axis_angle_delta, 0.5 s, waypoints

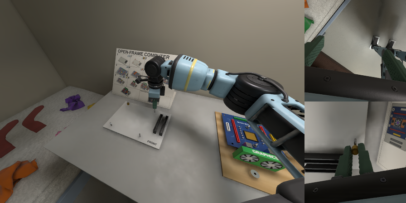R 608 -96 66, -1 0 -100, 95 -30 0, 13. L 358 460 103, -1 0 -100, 0 -100 0, 110. Base. Camera 222 -14 437, 74 -13 -66, -17 -99 0

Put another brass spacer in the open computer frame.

right position: 0.0 0.0 -1.0; gripper: 1.0
left position: 0.0 0.0 0.0
base: 0.0 0.0 0.0
